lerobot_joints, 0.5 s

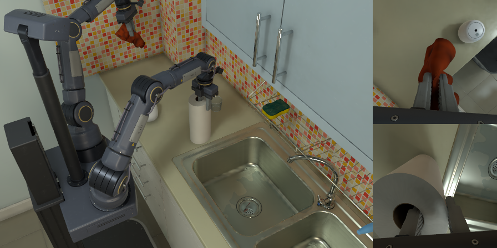R joints -39 58 -28 51 5 83 1, 572 12 208, -2 -1 -100, 34 -94 0, 30. L joints 28 14 9 56 -13 98 -73, 437 459 385, 12 -11 -99, -75 -66 -2, 9. Torso joints 575. Base. Camera -69 -1154 1339, 31 66 -68, 89 -46 -4
{"right_j1.pos": -38.7, "right_j2.pos": 58.0, "right_j3.pos": -28.2, "right_j4.pos": 51.1, "right_j5.pos": 4.8, "right_j6.pos": 83.0, "right_j7.pos": 0.7, "right_grip.pos": 27, "left_j1.pos": 28.1, "left_j2.pos": 14.0, "left_j3.pos": 9.0, "left_j4.pos": 56.1, "left_j5.pos": -12.8, "left_j6.pos": 98.5, "left_j7.pos": -72.7, "left_grip.pos": 8, "t1.pos": 574.9, "forward.pos": 0.0, "left.pos": 0.0, "turn_left.pos": 0.0}

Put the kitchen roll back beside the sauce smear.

{"right_j1.pos": -38.5, "right_j2.pos": 58.0, "right_j3.pos": -28.0, "right_j4.pos": 51.2, "right_j5.pos": 5.1, "right_j6.pos": 82.8, "right_j7.pos": 0.6, "right_grip.pos": 45, "left_j1.pos": 28.1, "left_j2.pos": 14.1, "left_j3.pos": 9.0, "left_j4.pos": 56.0, "left_j5.pos": -12.9, "left_j6.pos": 98.4, "left_j7.pos": -72.5, "left_grip.pos": 5, "t1.pos": 574.9, "forward.pos": 0.1, "left.pos": 0.1, "turn_left.pos": 0.0}
